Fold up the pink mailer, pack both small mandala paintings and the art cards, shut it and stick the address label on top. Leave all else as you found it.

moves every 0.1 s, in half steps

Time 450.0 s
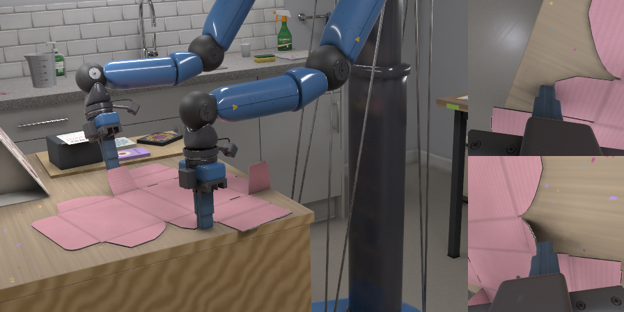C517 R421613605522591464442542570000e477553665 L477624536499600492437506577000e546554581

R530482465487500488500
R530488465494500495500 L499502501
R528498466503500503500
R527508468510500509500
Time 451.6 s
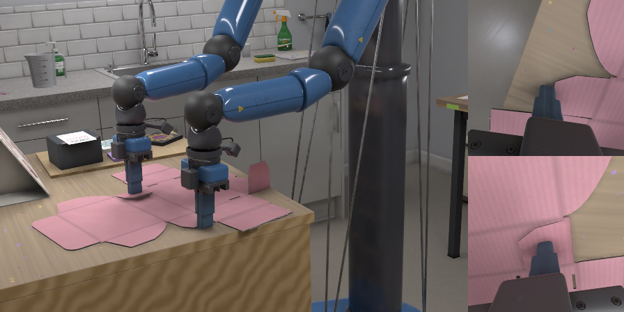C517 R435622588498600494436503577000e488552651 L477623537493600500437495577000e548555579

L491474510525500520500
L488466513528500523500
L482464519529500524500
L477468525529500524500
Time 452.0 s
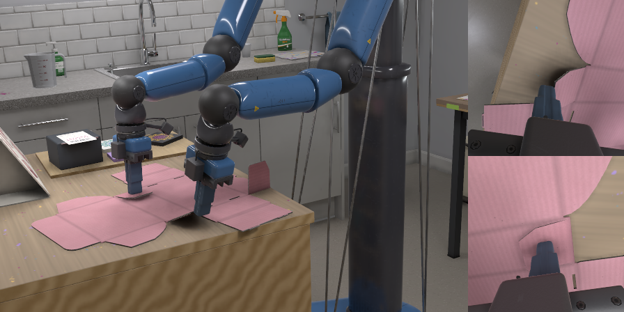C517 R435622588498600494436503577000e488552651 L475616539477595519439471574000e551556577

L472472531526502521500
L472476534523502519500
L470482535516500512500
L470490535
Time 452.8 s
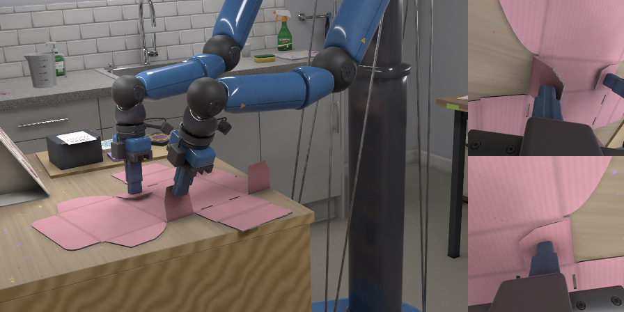C517 R435622588498600494436503577000e488552651 L463612554471592527442460571000e548555580

L474538528472500477500
L481542521472500477500
L488538513472500477500
L492530509474500479500
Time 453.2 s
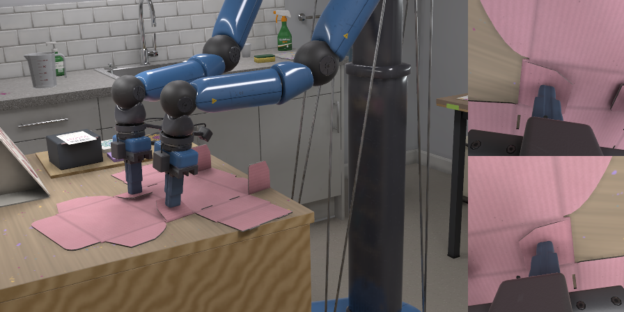C517 R435622588498600494436503577000e488552651 L459620559488599507438487577000e539551585

L494516503484500488500
hold
hold
R499504501 L501498496
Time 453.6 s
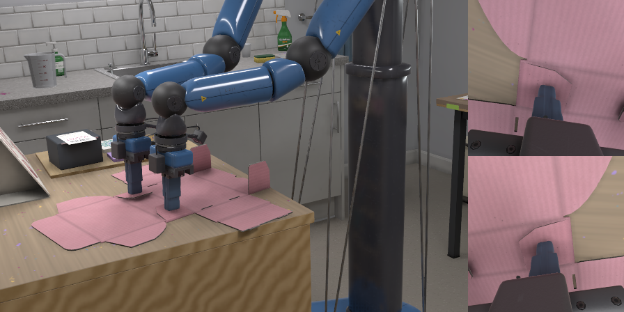C517 R435622588498600494436503577000e488552651 L459622559494600499437497578000e536550587

R487476518 L516470479
R471446538 L534442457
R460440556 L550444445
R462456568 L563462441
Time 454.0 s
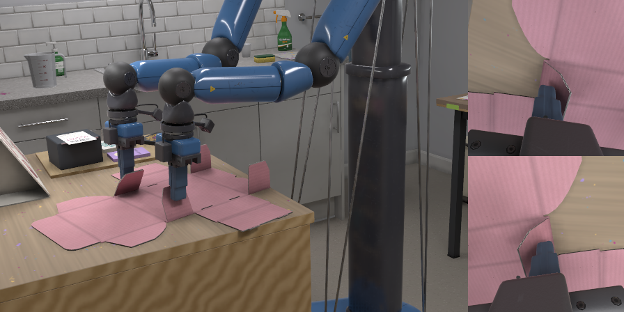C517 R429613595498600493436504577000e487554655 L465613551493600500437496578000e542553585

R497478568 L578486447499500499500
R539498558 L587506458496500496500
R571508535497502500500 L593518469496500496500
R591508510490502499500 L598520476496500496500
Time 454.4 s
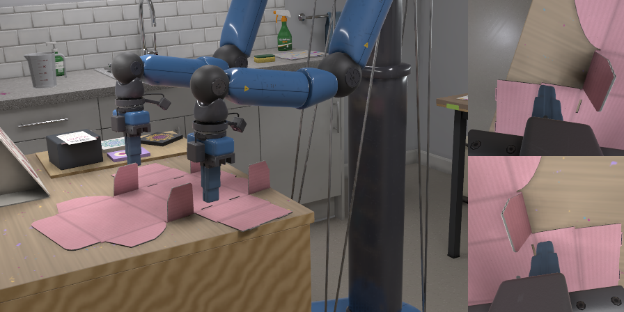C517 R435611607498600492437505577000e495561666 L483613542495600497437499578000e554560585

R597508489484500496500 L600520477496500496500
R591514475481500497500 L598520479496500496500
R568540476484500496500 L591524480494500495500
R545562484489500498500 L578528482
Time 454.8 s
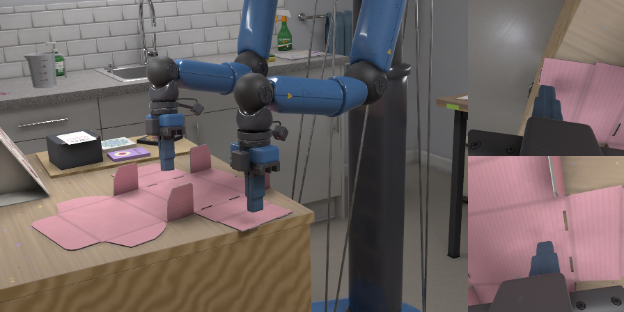C517 R454616603500598480437515576000e507566674 L505617537498600494437503578000e569565590

R521554492 L548534489498500496500
R506534497 L517536496
R500516500 L501522501
L499508501
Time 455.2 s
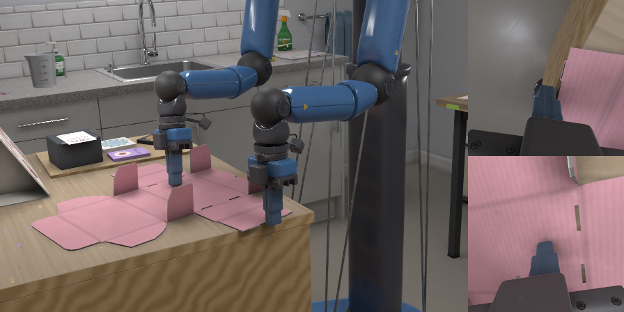C517 R457623602500597477437517576000e509567676 L511624536499600493437505578000e572566592

hold
hold
R499514501 L493500505
R500516500 L489500512
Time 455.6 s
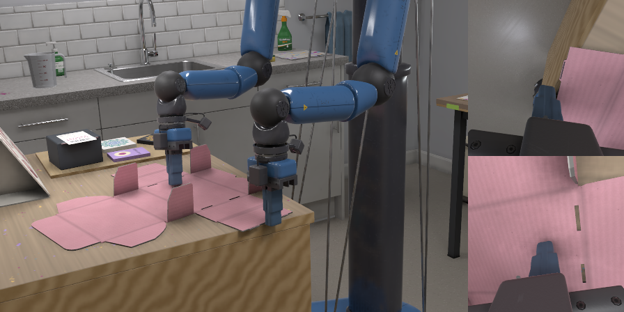C517 R457623602500597478437518576000e509567676 L511624536499600493437505578000e572566592

L491500510506500505500
L489500512513500512500
L489490512519500515500
L489476512523500519500
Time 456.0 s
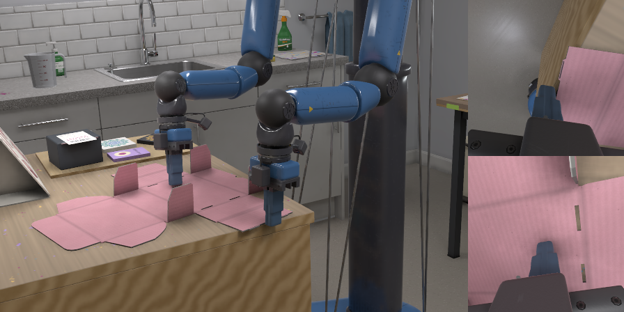C517 R457623602500598478437517576000e509567675 L511624536494600499437497577000e573567591

L485460516529500521500
L488454516531500523500
L485460516529500524500
L481464518528500523500
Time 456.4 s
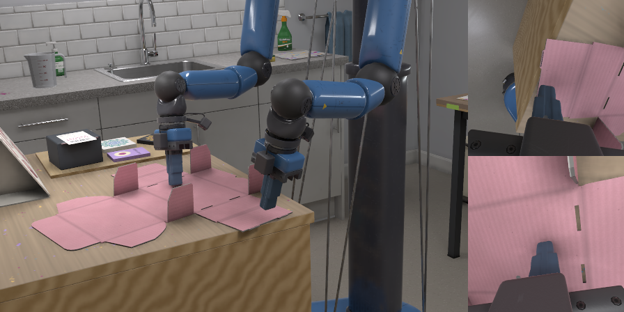C517 R457623602500597477437518576000e509567675 L508615541476595520440470574000e574566589

L474470525526500519500
L470478532523500516500
L468484538515500511500
L466490540506500505500
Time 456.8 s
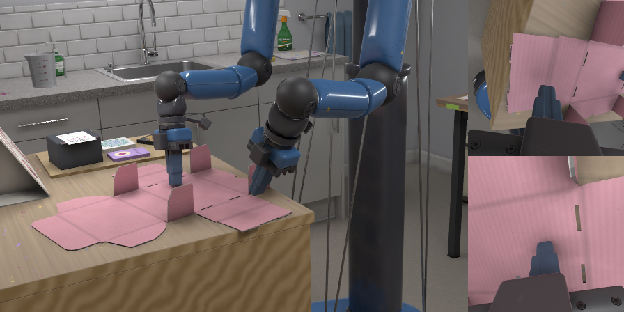C517 R457623602500597477437518576000e509567675 L503609547465587534445451568000e574566588

L469506534499500499500
L477524522493500493500
L493540505487500488500
L505548488479500484500
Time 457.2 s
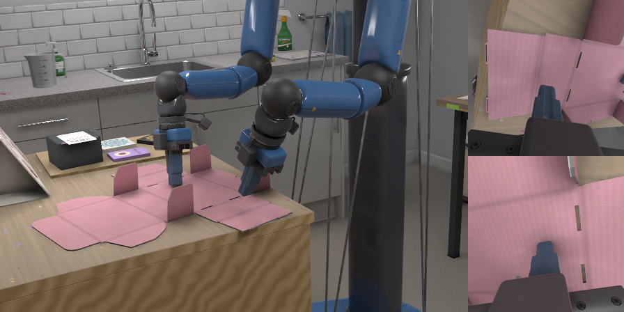C517 R457623602500597477437518576000e509567675 L498614552469590530443457570000e573566590

L509552484477500481500
L507548490475500480500
L500532497474500479500
L496512502475500480500
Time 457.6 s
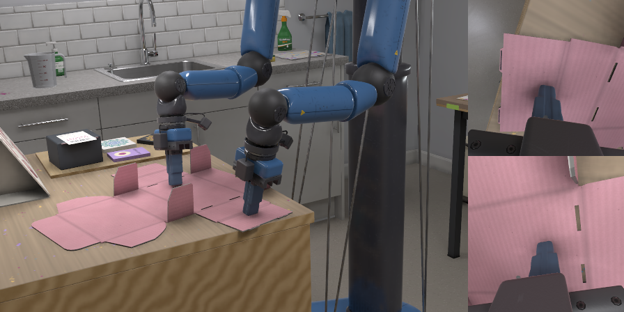C517 R457623602500597477437518576000e509567675 L500623550484598512438481576000e572566593

L494496503484498488500
L493484505
L492470506504500504500
L488460510512502508500
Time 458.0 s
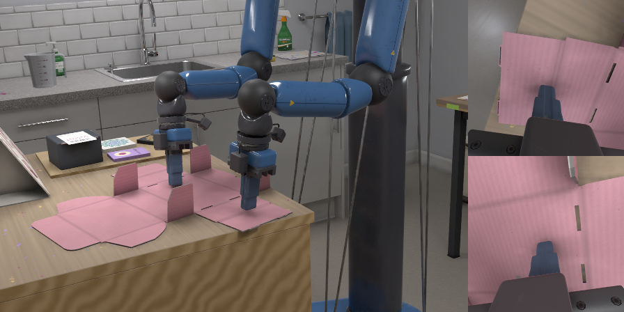C517 R457623602500597477437518576000e509567675 L499619552488599506437488577000e571567594

L484460515516500512500
L478462521519500515500
L474468528521500516500
L472476531522500517500
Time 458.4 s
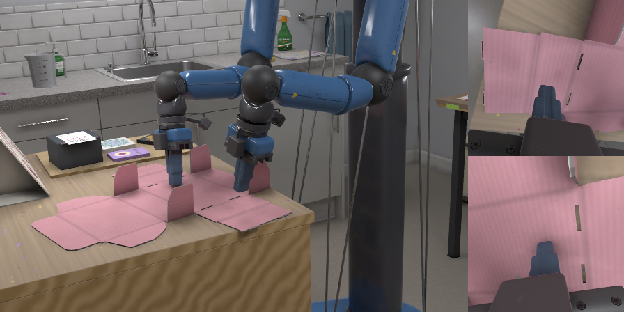C517 R457623602500597477437518576000e509567675 L495611556477596519440471574000e571566593

L470488532519500515500
L476494527512500511500
L509494484485496502500
R497510503 L544488440459496498500
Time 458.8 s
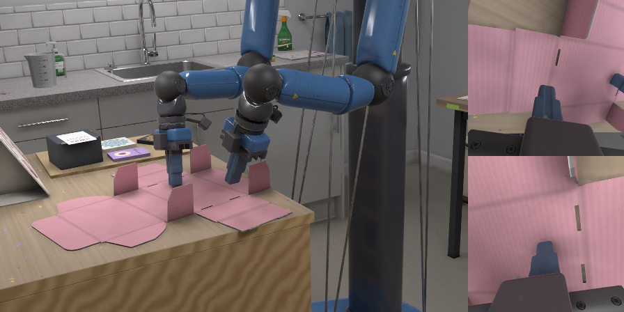C517 R457623602500597477437518576000e509567675 L493608559470593521441465573000e573567594

R493482510 L546456441446514505500
R485452522501500501500 L527426465447536514540
R471452538506500503500 L500420500454554518500
R457472556509500502500 L476432529461566513500
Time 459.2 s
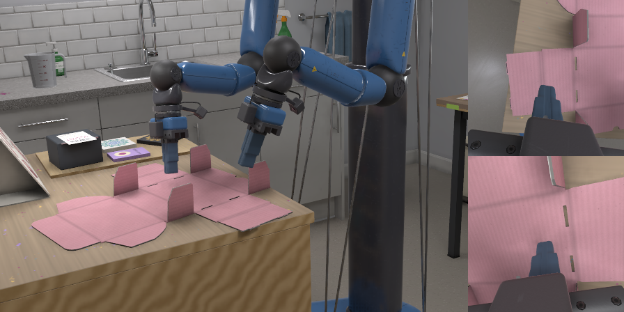C517 R454616607500598479437516576000e509567676 L498595552463593494463491592000e581569600

R450490560510500504500 L453462554466572504500
R449500562510500504500 L435494571473574497500
R449504562510500504500 L428512578478574494500
R446504562510500504500 L427520580484574496540
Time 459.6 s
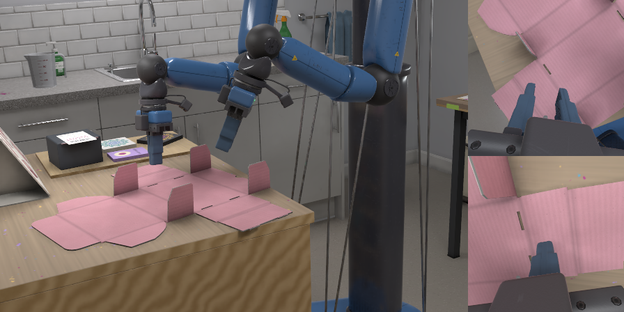C517 R442614620497599486437509577000e506567678 L486591566460591496518512598038e576568600

R449502562511500502500 L430532580497568500540
R450500563511500502500 L433542577510558504534
R449500562510500504500 L435550574520550505500
R449502562512500505500 L437554572526546505500
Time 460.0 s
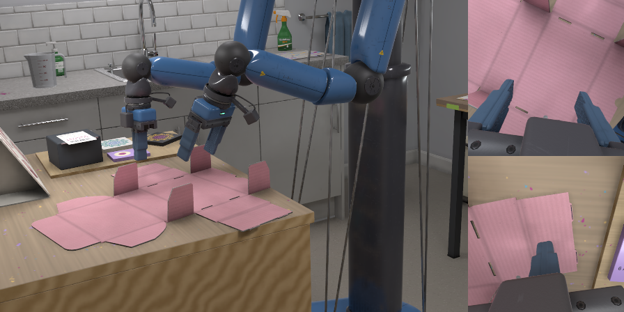C517 R431615634495600494437502577000e502566679 L470600583461590519560509580086e566566598

R453508557510500504500 L443560565524540503500
R460514550509500502500 L451564556521532503500
R474522531506500503500 L466570540513518504500
R491528513 L481570523506506503500
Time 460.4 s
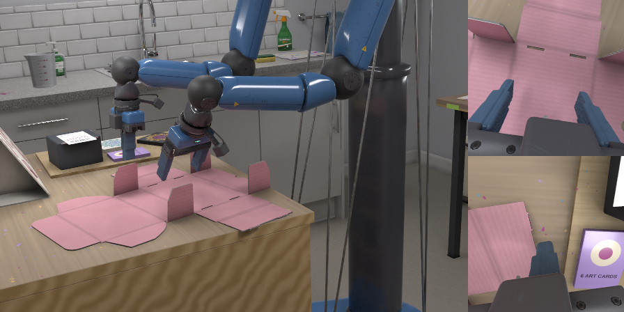C517 R422618645493600500437496577000e498565679 L459615595467585540577501563086e556562596

R500530503 L493552510
R504528498 L499530501
R503516497 L501514499
R500506500
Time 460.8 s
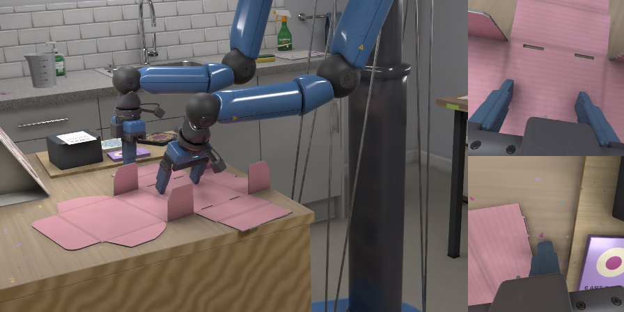C517 R423624645493600500437495577000e499565679 L458621597466584542578500563086e554561595

hold
hold
R507502490
R513502480
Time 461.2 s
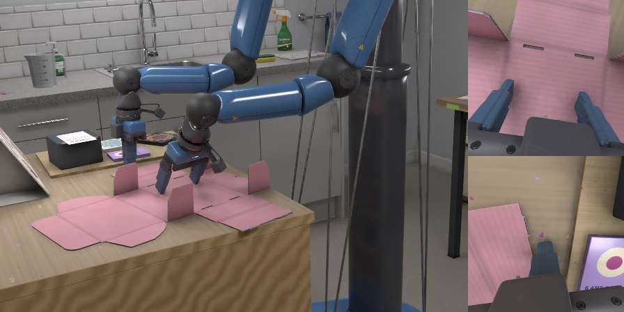C517 R423624644493600500437495577000e499565679 L458621597466584542578500563086e554561595

R512502484496500496500
R504500493488500489500
R503490494481500485500
R503478494478500483500
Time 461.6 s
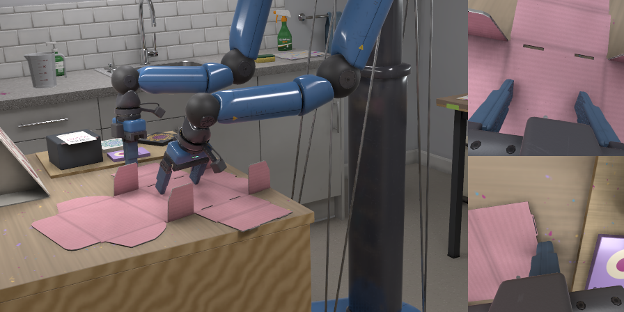C517 R424623642499600493437505577000e498565680 L458621597466585542578500563086e554561595

R505468491475500480500
R509464487472500477500
R515462481471498476500
R520462475472500477500
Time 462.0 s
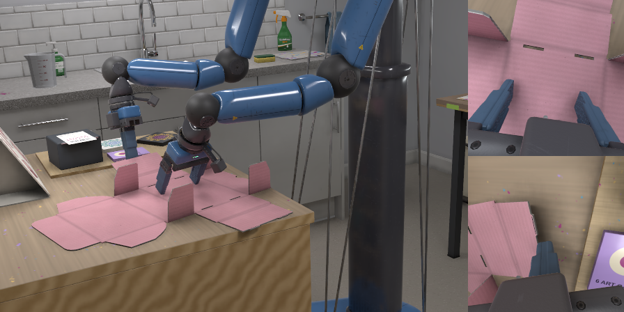C517 R426615640514595473439530574000e493564681 L458621597467585541578500563086e554561595

R525468466475500477500
R531478460478500480500
R534486457484500488500
R534490457
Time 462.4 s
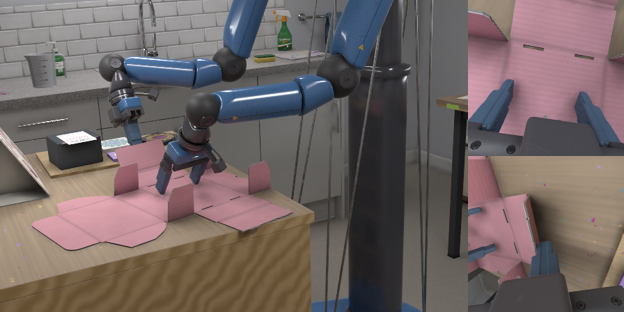C517 R432609633526587459444548568000e493564681 L458621597466585541578500563086e554561595

R528504463501500501500
R520524472509500505500
R507540490515500511500
R493550507519500515500
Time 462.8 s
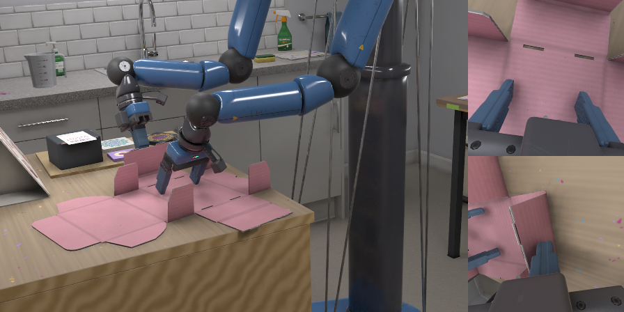C517 R436613628522591464442542570000e497565680 L458621597466585542578500563086e554561595

R488554513522500517500
R489552509525500520500
R496534502528500523500
R501512496526500521500
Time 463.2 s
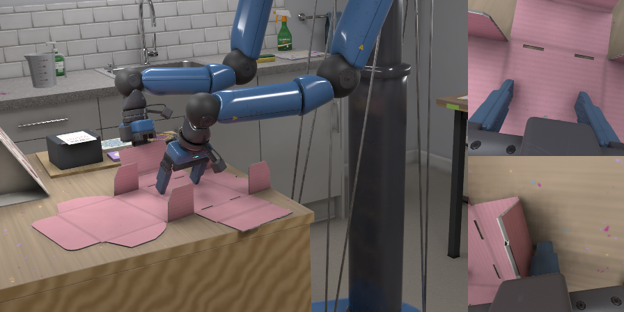C517 R435623630508598482438520576000e500565679 L458621597466585541578500563086e554561595

R503494494515500514500
R501480496
R503468494497500497500
R507460490491500492500
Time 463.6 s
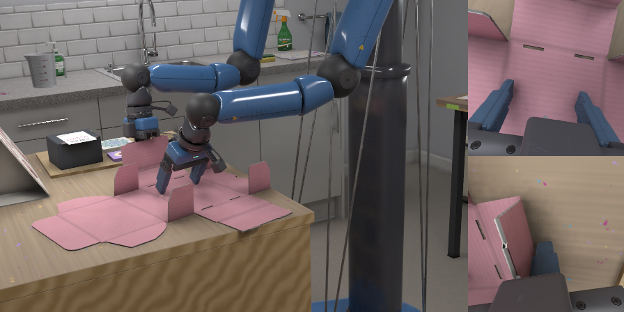C517 R436619629503599487437512577000e502566678 L458621597466585542578500563086e554561595

R512458481484500488500
R517462475481500485500
R523468469479500481500
R527478465479500481500
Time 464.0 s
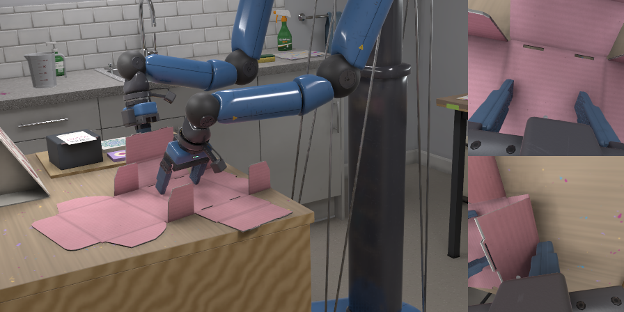C517 R439610624514596474439529574000e500565678 L458621597467585541578500563086e554561595

R531490460481500485500
R525498466487500491500
R495504506499502513500
R461502546510506534500 L504504496499494499464
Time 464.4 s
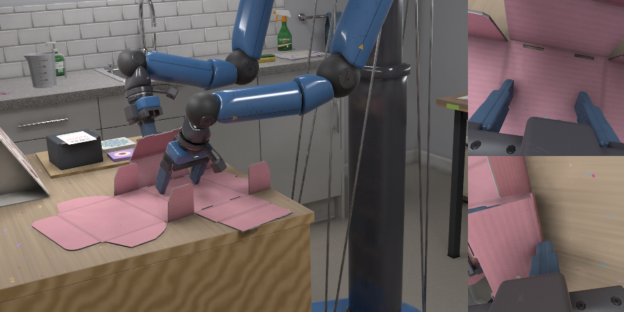C517 R442607621516593466440536572000e501566679 L458621597467585541578500563086e554561595

R454474553513508536500 L527478470491476492500
R468442538511506529500 L553450442484456482460
R496422510506502517500 L570450423484438479460
R520422481 L583470413489426479460
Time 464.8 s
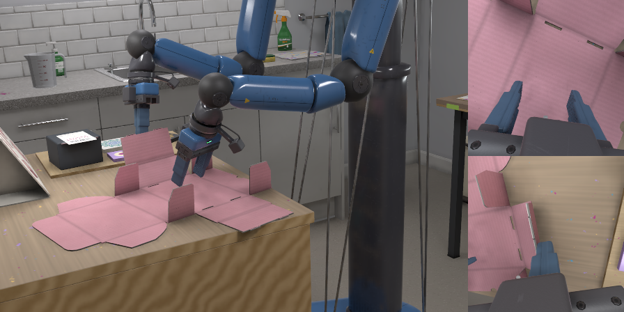C517 R436597628495596473438518576000e505567681 L468614586466591523556500583056e564565598

R543454450 L585486407492420479460
R558492428 L585496404492418479460
R560514422 L584502406495420479473
R558526425501500499500 L584504409498426479500
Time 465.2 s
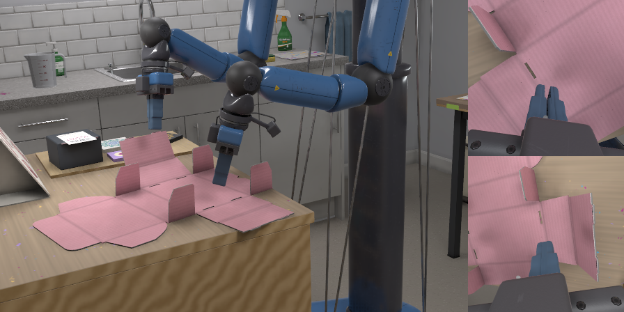C517 R447592614494596474437517576000e507567677 L486612566474597500499500600000e573568599

R550546440503500497500 L581510411499434480500
R538566456503498494500 L578514414501440482500
R526578472504498493500 L577516416503444481500
R515584481503498494500 L573516420503448481500
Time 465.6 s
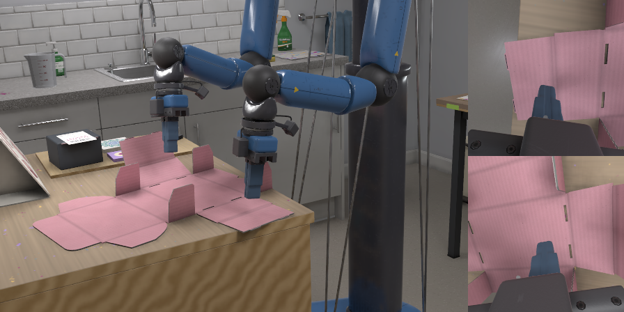C517 R456605604498597477437517576000e509567676 L504615547489599493455502589000e575568596

R508586488501500496500 L557530438502458486500
R505582494 L538542462501472490500
R503560500500500500500 L519538482500486494500
R501534501 L505526494
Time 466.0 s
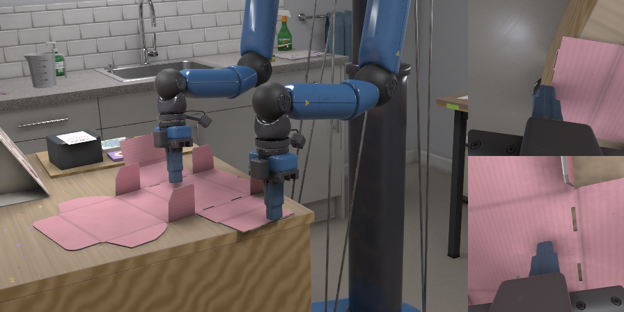C517 R457622602500598478438517576000e509567676 L512622538499600493437505578000e574567594

R499514501 L500512500
L499506501
hold
hold
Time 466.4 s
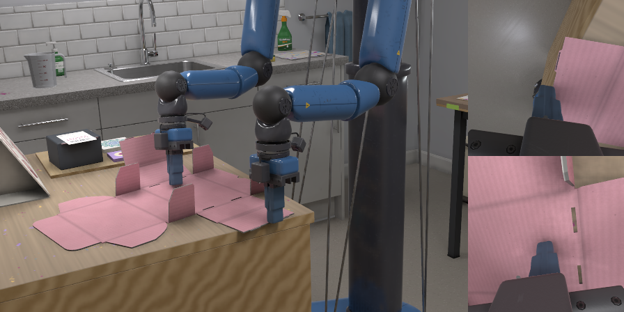C517 R457623602500597477438518576000e509567676 L512623538499600492437505577000e574567593

R499514501 L498502487501502499500
R499516501 L495500476
L492504476500502500500
L488508486
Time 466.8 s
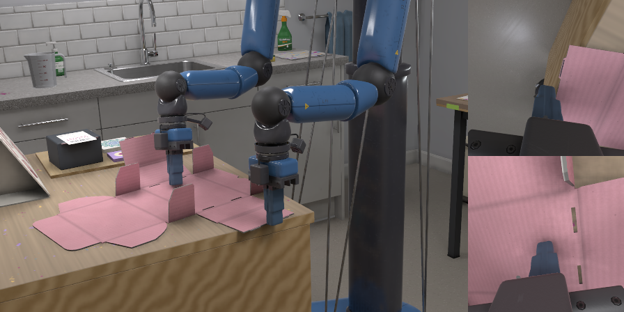C517 R457623602500597477438518576000e509567676 L512623535499600493438505578000e572566591

L487506499
L488502508
L490502507506500505500
L494500503513500509500
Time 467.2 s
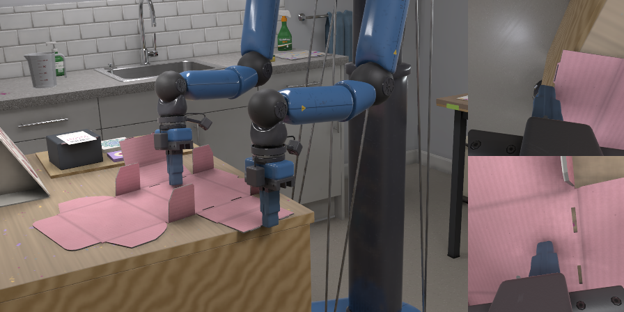C517 R457623602500597477438518576000e509567675 L510624535497600494438503578000e571566591

L496490502518500513500
L494478503521500516500
L492468506525500520500
L488462510528500520500
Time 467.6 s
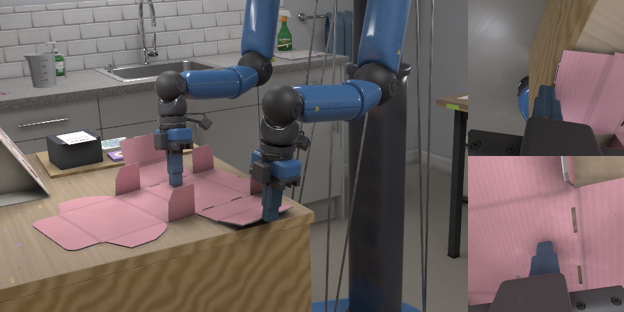C517 R457623602500597478438517576000e509567675 L509620536485598510439483577000e572566588

L484460518529500521500
R500516500 L478462524528500523500
L472470531526500521500
L465478538522500517500
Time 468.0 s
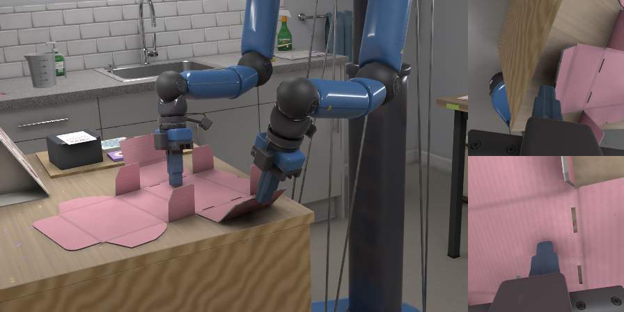C517 R457623602499597478438517576000e509567675 L506611540470591529443458571000e573565585

L464486543515500511500
L464494543507500504500
L469506537500500500500
L479524526493500493500
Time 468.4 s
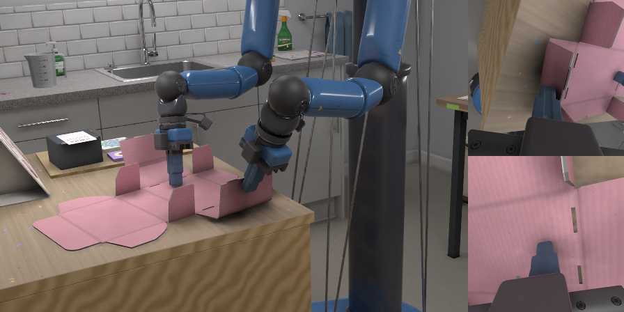C517 R457623602500597477438517576000e509567676 L499609549465587534446452569000e572566588

L495540509487500488500
L507552493481500485500
L512556487477500481500
L509552490474500479500
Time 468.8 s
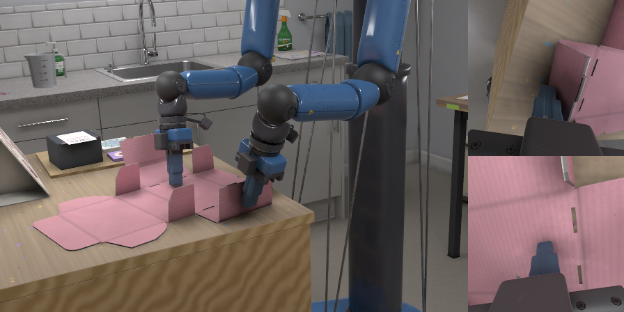C517 R457623602500597477438517576000e509567675 L500619549475594522441468574000e572566590

L503536500472500477500
L496514504475500480500
L494494503484500488500
L496480502
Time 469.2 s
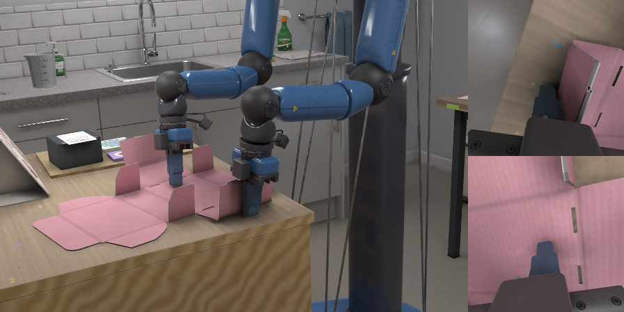C517 R457623602500597477438517576000e509567675 L500623549488599505438489578000e571566593

L493470505504500501500
L488462510510500507500
L482458516515500511500
L480462522519500515500
